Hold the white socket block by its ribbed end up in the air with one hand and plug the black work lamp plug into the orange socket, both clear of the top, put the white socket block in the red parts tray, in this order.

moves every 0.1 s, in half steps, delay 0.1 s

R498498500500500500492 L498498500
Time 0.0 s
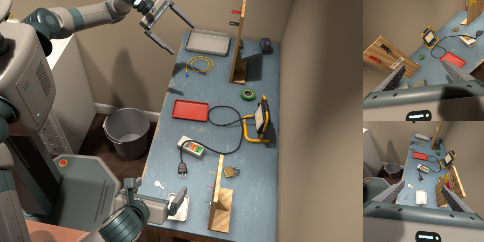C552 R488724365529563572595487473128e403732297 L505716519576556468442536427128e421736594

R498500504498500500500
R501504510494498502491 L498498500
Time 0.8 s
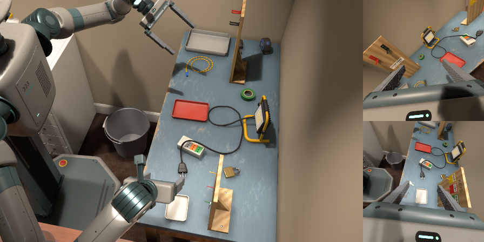C552 R491730374524577559597486480095e413729301 L505716519576557468442536427128e421736594

R519534568455492508500e596450554
R519532568455492508492e590430549
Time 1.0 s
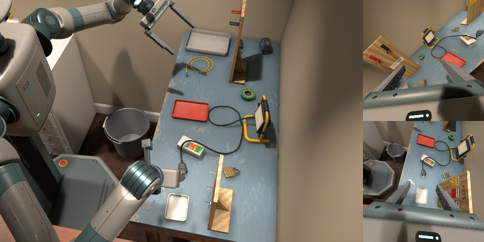C552 R492733380520585549598486484087e422727306 L505716519576557468442536427128e421736594

R517530568455492508500e586416549
R517530566455492508492e588414559
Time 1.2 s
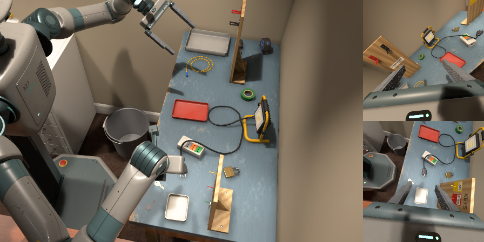C552 R495736387516592535599488489079e433718312 L505716519576557468442536427128e421736594

R519530566455492508500e587414569
R519530566455492508492e584410577
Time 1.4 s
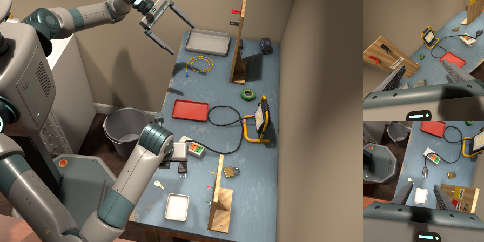C552 R496738391513596526599489492071e437715315 L505716519576557468442536427128e421736594

R519530566455492508500e581406587
R517528566457492509496e578406599
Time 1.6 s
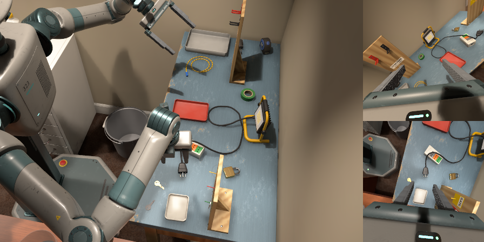C552 R498742398509599511600491497064e447704325 L505716519576557468442536427128e421736594

R517528564457492507500e573408610 Le502502498
R517530564457492507500e568412622
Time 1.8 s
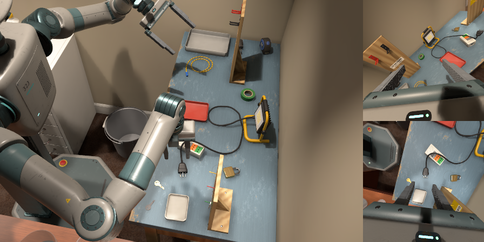C552 R499744403507600501600493499060e451699329 L505716519576557468442536427128e421735594

R519546560457492507500e560420627
R520566554459492507500e553434635
